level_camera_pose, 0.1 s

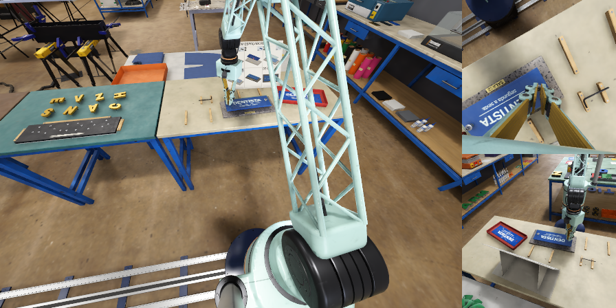R -11 610 856, -1 100 0, -89 -1 46, 8. Base. Camera 1565, 0 81 58, 100 0 0
R497652464499600500411499546008 B500500500

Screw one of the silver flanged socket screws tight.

R497653464500600500432499573000
